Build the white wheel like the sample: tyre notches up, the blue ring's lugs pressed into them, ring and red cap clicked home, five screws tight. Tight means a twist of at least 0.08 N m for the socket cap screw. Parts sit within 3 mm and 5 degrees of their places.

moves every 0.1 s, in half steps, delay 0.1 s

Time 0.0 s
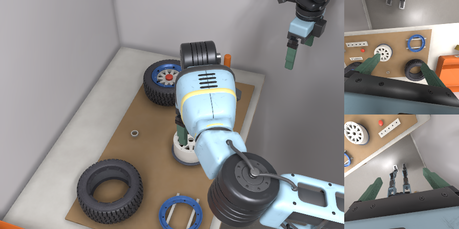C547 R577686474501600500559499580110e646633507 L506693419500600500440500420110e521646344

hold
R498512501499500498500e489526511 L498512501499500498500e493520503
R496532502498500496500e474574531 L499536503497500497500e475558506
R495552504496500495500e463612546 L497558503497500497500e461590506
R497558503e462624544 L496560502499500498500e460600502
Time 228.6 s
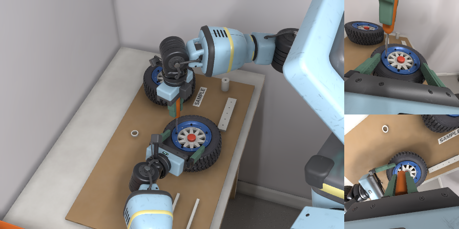C547 R492726461500600500557500583022e568676467 L498743450552526581584501446110e489720332

R498514501497588499500
R498510501500602500500
R498510501500598500500 L500510500
R498510501500562500500
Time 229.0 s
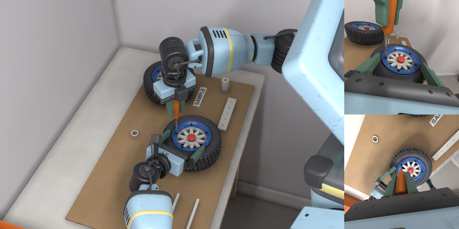C547 R491726460500600500593500536023e568676467 L498743450552526581584501446110e489720332

R499510503500524500500
hold
hold
R498510501500550500500e500514500
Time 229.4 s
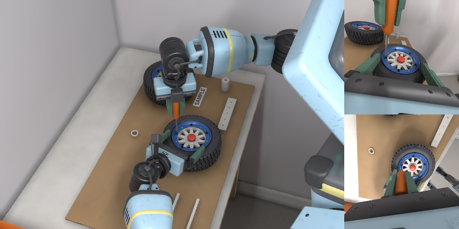C547 R491726460500600500598500518023e568676467 L498743450552526581584501446110e489720332

R498510501499592498500
R499510503499568498500
R499510503500526500500
hold
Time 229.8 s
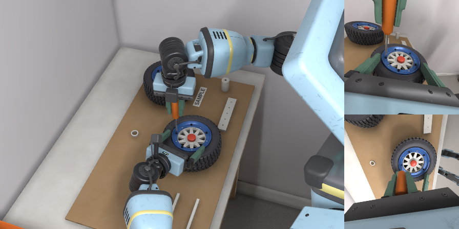C547 R491726460500600500597500475023e568677467 L498743450552527581584501446110e489720331

hold
R498510501500550500500
R498510501500592500500
R498510501500568500500
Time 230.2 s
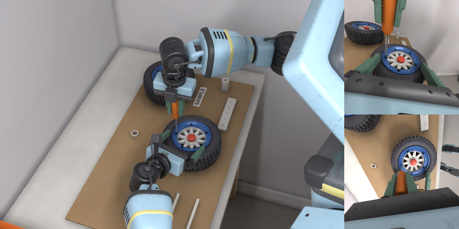C547 R491726460500600500583500444023e568678467 L498743450552527581584501446110e489720332

hold
R498508501500506500500
hold
R498508501500510500500
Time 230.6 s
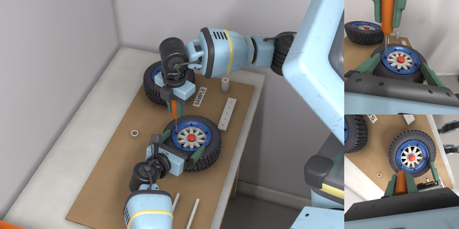C547 R491726460500600500576500435023e568678467 L498743450552527581584501446110e489720331

R499508503500552500500
R499508503500588500500
R498508501500566500500
R498508501500526500500
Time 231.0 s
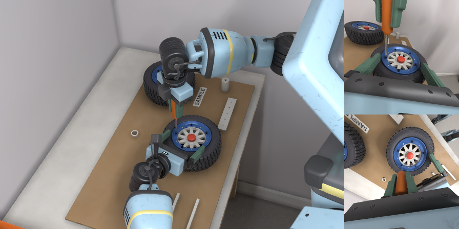C547 R491727461500600500545500411023e568678467 L498743450552527581584501446110e489720331

hold
hold
R498508501500550500500
R498508501500592500500
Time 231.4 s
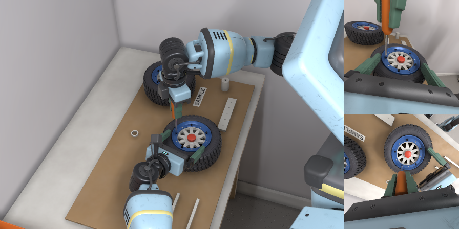C547 R491727460500600500536500407023e568678467 L498743450552527581584501446110e489720331

R499506503500568500500
R499506503500526500500
hold
hold
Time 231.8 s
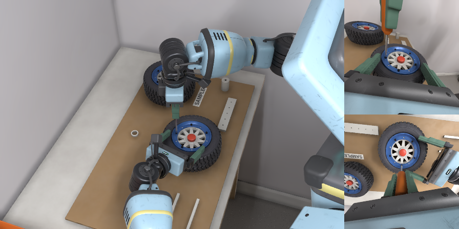C547 R491727460500600500498500400023e568679467 L498743450552527581584501446110e489720331

R499506503500488500490
R499504503500474500500
R499494503500480500500
R498482501500486500500
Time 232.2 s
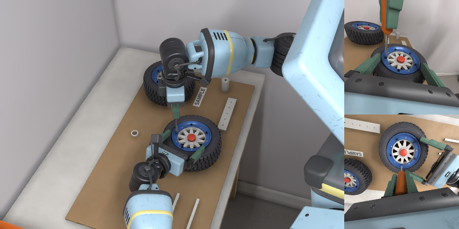C547 R491727461500600500510500400022e568678467 L498743450552527581584501446110e489720331

R502476499500456500500
R506482495500418500500
R515486489500402500500
R525486482500398500500
